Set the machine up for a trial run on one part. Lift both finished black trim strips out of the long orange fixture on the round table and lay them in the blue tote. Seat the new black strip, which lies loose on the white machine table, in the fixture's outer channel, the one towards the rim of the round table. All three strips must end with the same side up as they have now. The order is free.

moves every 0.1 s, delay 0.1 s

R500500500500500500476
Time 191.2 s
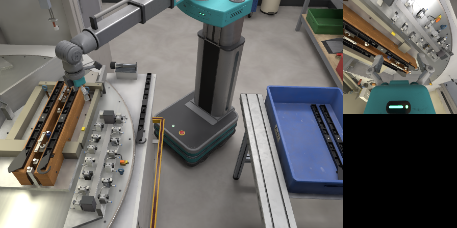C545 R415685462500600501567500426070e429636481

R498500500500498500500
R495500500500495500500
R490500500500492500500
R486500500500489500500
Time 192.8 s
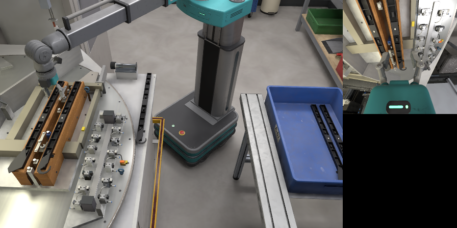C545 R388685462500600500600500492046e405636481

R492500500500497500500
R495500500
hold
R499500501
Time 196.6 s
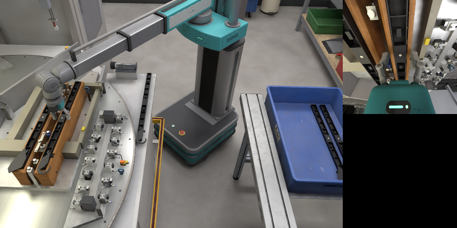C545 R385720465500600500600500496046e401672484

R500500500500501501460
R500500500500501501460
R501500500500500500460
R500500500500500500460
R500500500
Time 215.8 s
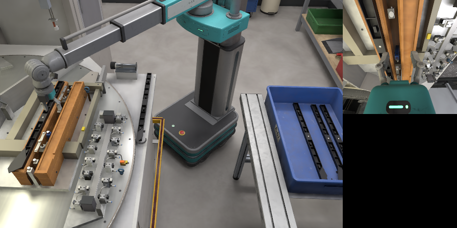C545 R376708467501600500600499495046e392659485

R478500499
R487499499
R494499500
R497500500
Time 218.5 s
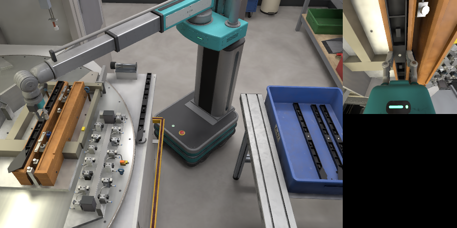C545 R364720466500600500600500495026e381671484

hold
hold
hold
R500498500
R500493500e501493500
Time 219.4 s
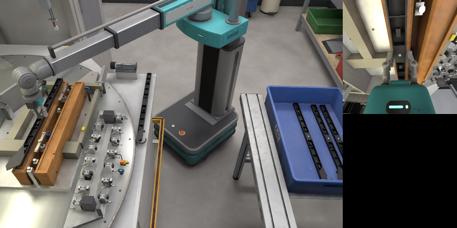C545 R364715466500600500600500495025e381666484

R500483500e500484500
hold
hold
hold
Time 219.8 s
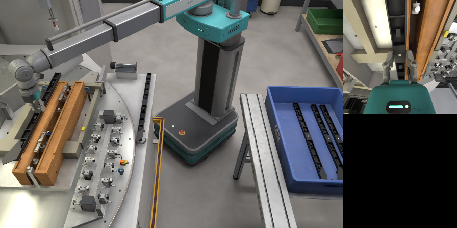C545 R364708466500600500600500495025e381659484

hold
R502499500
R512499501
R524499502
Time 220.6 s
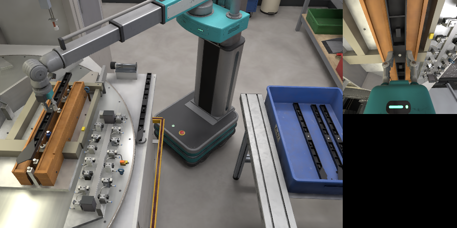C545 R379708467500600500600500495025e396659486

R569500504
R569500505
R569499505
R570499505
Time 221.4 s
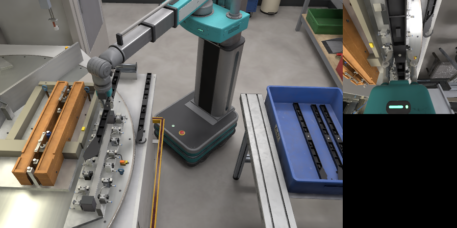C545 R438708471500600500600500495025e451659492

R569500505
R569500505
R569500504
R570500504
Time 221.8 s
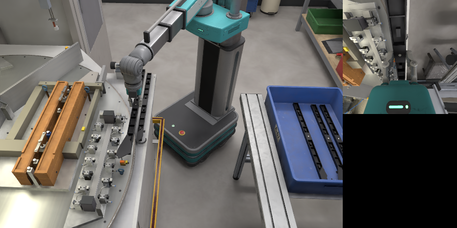C545 R468708474499600500600501495025e478659496

R568500504
R569500505
R568500505
R569500504
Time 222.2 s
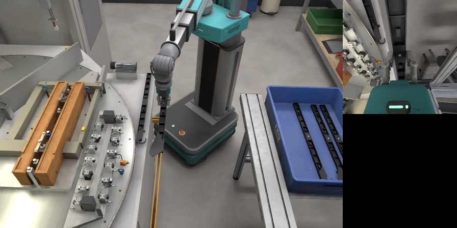C545 R497708476499600500600501495025e504659499

R570500504
R569500504
R569500504
R569500504
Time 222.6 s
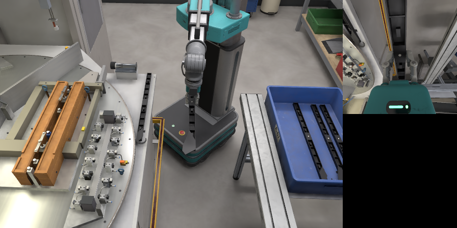C545 R527708478499600500600501495025e530659502

R569500504
R569500504
R569500504
R569500504
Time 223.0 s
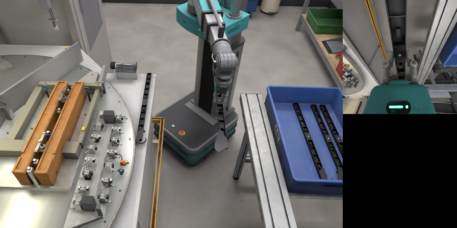C545 R561708480499600500600501495025e561659505

R569500504
R570500504
R569500504
R569500503
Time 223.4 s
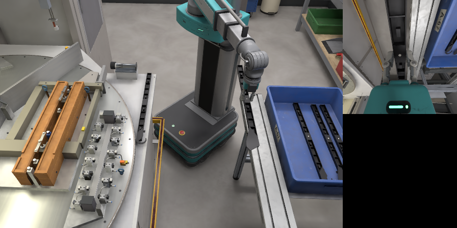C545 R590708482499600500600501495025e587659506

R570500503
R569500504
R569500504
R568500503
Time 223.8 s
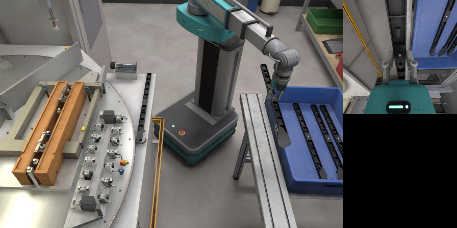C545 R620708484499600500600501495025e612659506

R564500503
R556500503
R544500502
R534500501
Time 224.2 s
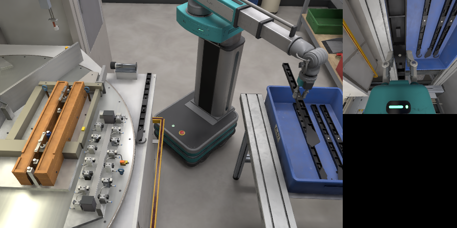C545 R645708486499600500600501495025e634659506

R523500500
R514500500500500499500
R506500500
R502500500
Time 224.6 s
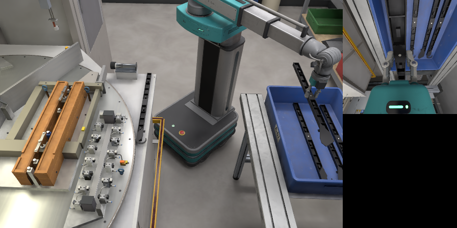C545 R654708486499600500600501495025e640659506

hold
hold
R500500500
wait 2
R500502500
R500506500e500506499
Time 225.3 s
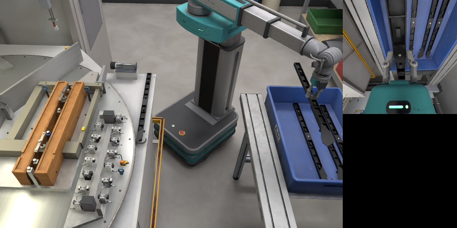C545 R655708486500600500600500495025e640659506

R500511500e500511499
R500515500e500516499
R500519500e500519499
R500523500e500521499
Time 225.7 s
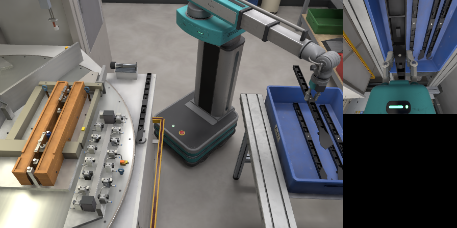C545 R655713486500600500600500495025e640663506

R500527500e500522499
R500529500e500522499
R499529500e500522499
R499528500e500522499
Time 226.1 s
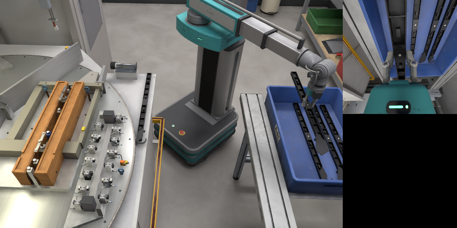C545 R655723486500600500600500495025e640673506

R500529500e500522499
R500528500e501522499
R500528500e500522499
R500528500e500522499
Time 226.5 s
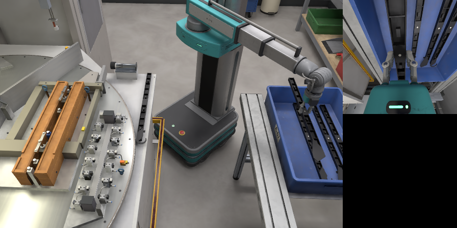C545 R655734486500600500600500495025e640685506

R500528500e500522499
R500528500e500522500
R500528500e500522500
R500528500e500522500
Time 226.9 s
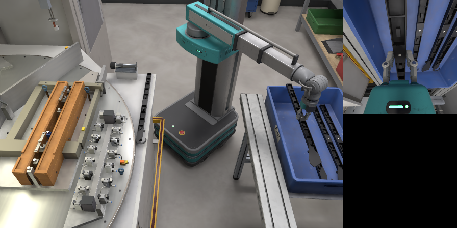C545 R655743486500600500600500495025e640693506

R500528500e500522500
R500529500e500522500
R500528500e500522500
R500529500e500522500
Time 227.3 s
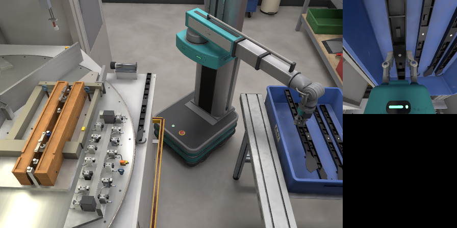C545 R655753486500600500600500495025e640703506

R500528500e500522500
R500528500e500522500
R500528500e500522500
R500528501e500522500
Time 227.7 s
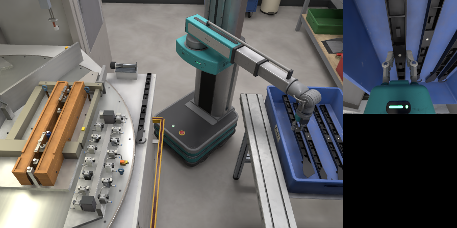C545 R655763486500600500600500495025e640713506

R499528501e500522500
R499526500e500522499
R500522499e500522499
R500516500e501517499
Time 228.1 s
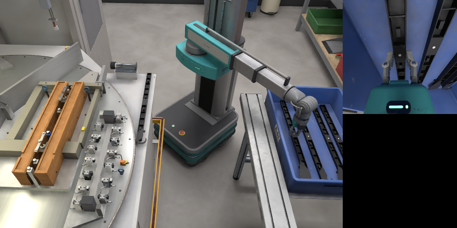C545 R655773486500600500600500495025e640723506

R500509500e500510500
R500503500e500504499
R500501500
hold
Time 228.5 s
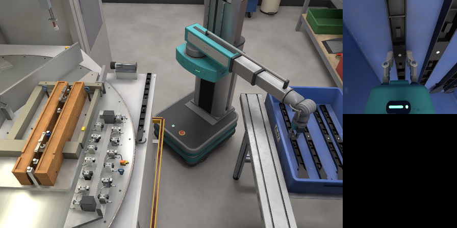C545 R655777486500600500600500495025e640728506

hold
R500501500501500500521
hold
hold
hold
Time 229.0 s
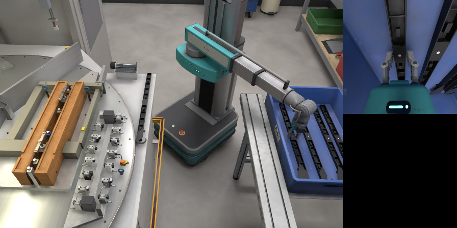C545 R655777486499600500600501495032e640728506

hold
hold
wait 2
R500499500
R500495500e500495501
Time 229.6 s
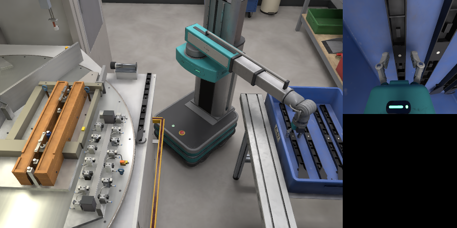C545 R655777486500600500600500495046e640728506

R500489500e500489501
R500482500e500483501
R500476500e500479501
R500471500e499477501
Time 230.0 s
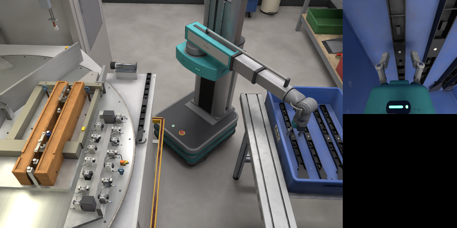C545 R655771486500600500600500495046e640721506

R500470500e499477501
R500471500e499478501
R500470500e499478501
R500471500e499478501
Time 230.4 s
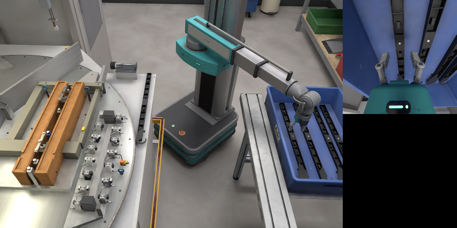C545 R655761486500600500600500495046e640711506

R500471500e499478501
R500471500e499478501
R500471500e499478501
R500471500e499478501
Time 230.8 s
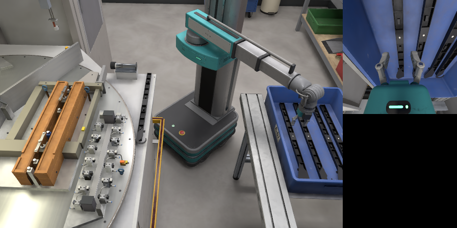C545 R655751486500600500600500495046e640701506

R500471500e499478501
R500473500e499478501
R499477500e499478501
R499483500e499483501
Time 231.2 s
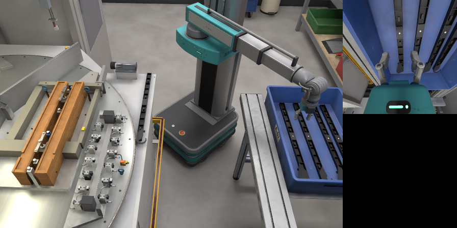C545 R655742486500600500600500495046e640694506

hold
hold
hold
hold
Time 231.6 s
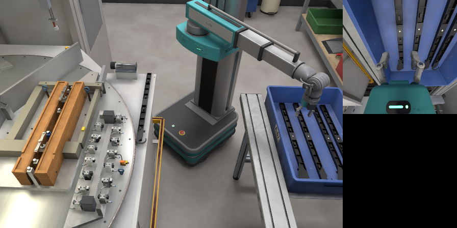C545 R655738486500600500600500495046e640689506

R490499503500500500508
R477499505
R462499508
R453500511
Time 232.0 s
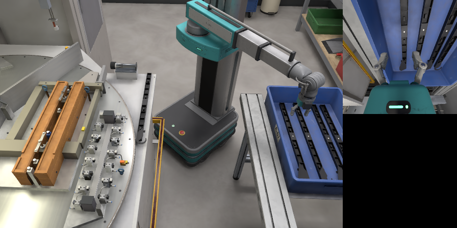C545 R648738488500600500600500495054e636689507

R444500513
R438500514
R436500514
R436500514
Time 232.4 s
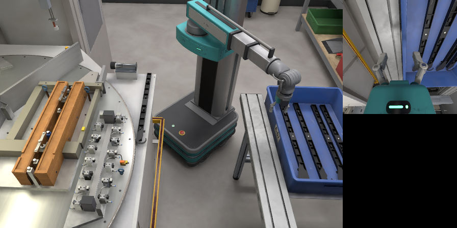C545 R620738494500600500600500495054e608689515

R435500514
R435500514
R436500514
R436500514
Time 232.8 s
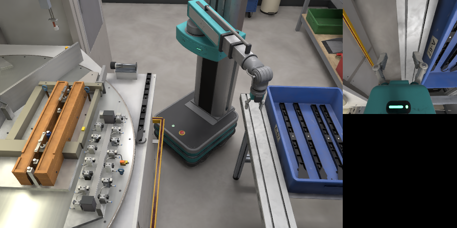C545 R596738499500600501600500495054e590689521

R435500514
R435500514
R436500514
R435500514
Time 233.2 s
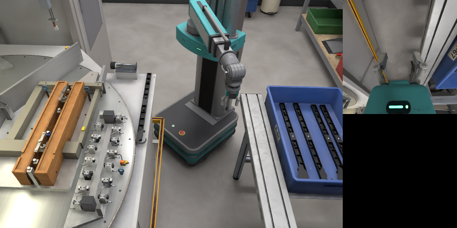C545 R568738505501600501600499495054e566689528

R436500513
R436500513
R436500513
R434500514
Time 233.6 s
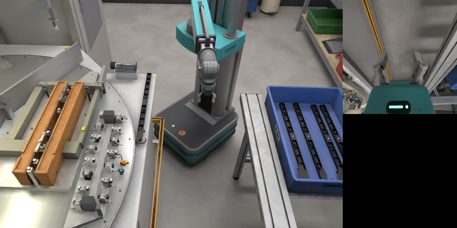C545 R537738512501600501600499495054e538689536

R434500514
R435500513
R435500513
R435500513
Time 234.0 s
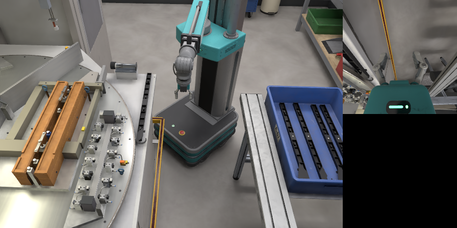C545 R510738518501600501600499495054e515689542

R434500514
R435500513
R440500512
R448500510
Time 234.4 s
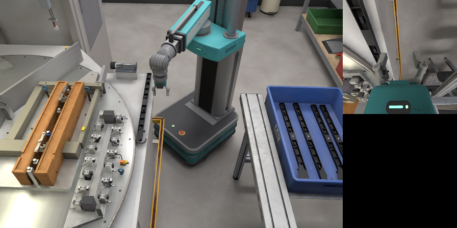C545 R483738524501600500600499495054e493689546

R458500508
R467500506
R478500504
R487500502500500501500
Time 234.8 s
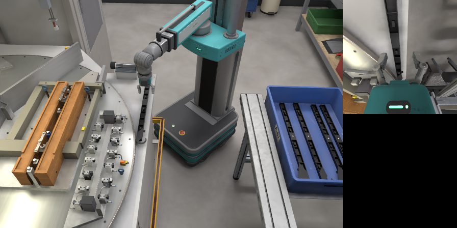C545 R469738527501600501600499495054e483689548

R493500500
hold
hold
R500500500
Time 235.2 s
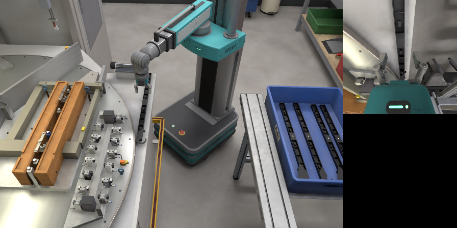C545 R467738527500600501600500495054e480689548

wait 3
R500502500
R500509500e501509501
R500517500e501517501
R500524500e501521501
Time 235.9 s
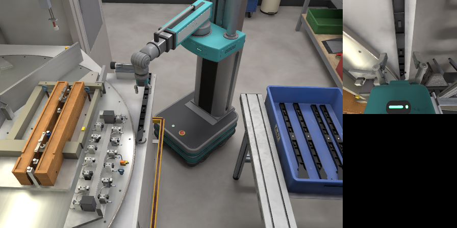C545 R467740527500600501600500495054e480691548

R500528500e501523501
R500529500e501522501
R500527500e501522501
R500521500e501521501
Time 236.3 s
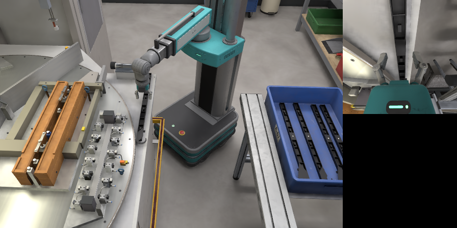C545 R467749527500600501600500495054e480701548

R500512500e501513501
hold
hold
hold
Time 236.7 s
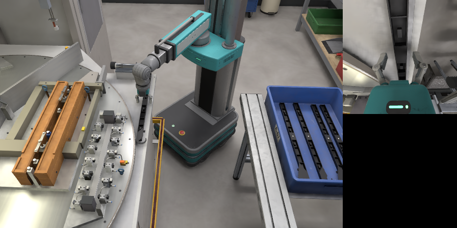C545 R467755527500600501600500495054e480706548

hold
R500500500500500500460
R500500500500500500460
R500500500500500500460
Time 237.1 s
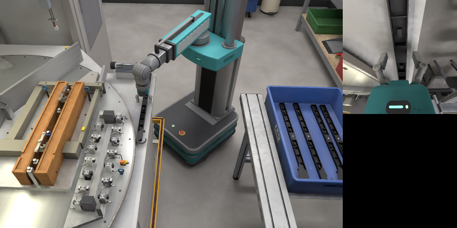C545 R467755527500600501600500495051e480706548

R500500500500500500460
R500500500500500500460
hold
hold
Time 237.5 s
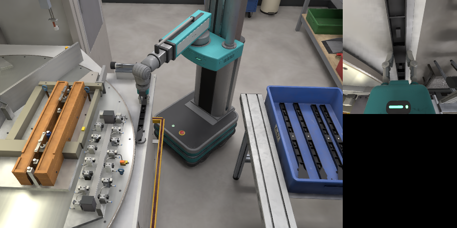C545 R467755527500600501600500495026e480706548

hold
hold
hold
R500499501
R500495501e501495501
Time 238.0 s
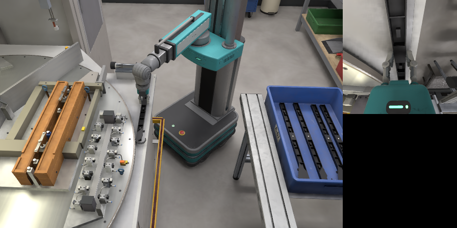C545 R467755527500600501600500495025e480706548

R501489500e501490501
R501483500e501483500
R500477500e500480500
R500473500e500478501
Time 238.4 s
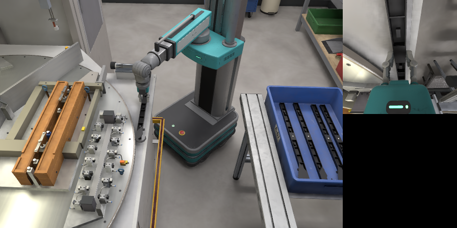C545 R467750527500600501600500495025e480700548

R500470500e500477500
R500470500e500478501
R500471500e500478501
R500470500e500478501
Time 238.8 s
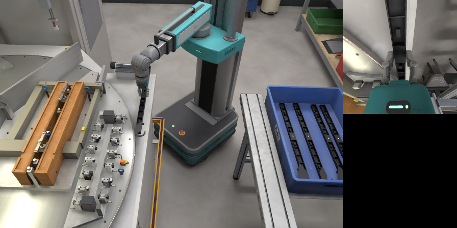C545 R467740527500600501600500495025e480689548

R500471500e500478501
R500471500e500478501
R500470500e500478501
R500470500e500478501
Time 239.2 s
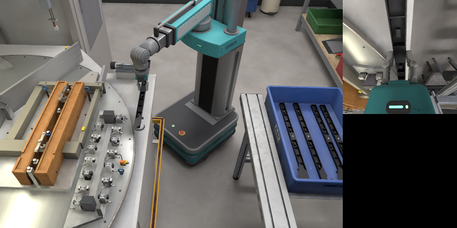C545 R467729527500600501600500495025e480679548

R500471500e500478501
R500471500e501478501
R500471500e501478501
R500471500e501478501
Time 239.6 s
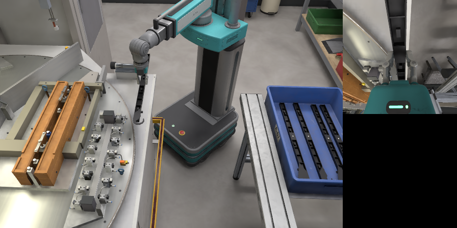C545 R467721527500600501600500495025e480672548

R500473500e501478501
R500478500e501479501
R500486500e501486501
R500495500
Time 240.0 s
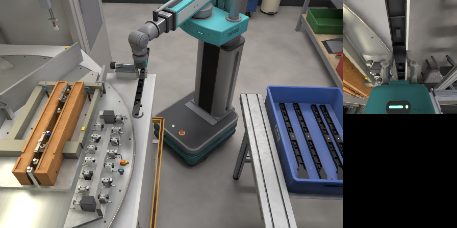C545 R467711527500600501600500495025e480662548

hold
hold
hold
R493499495
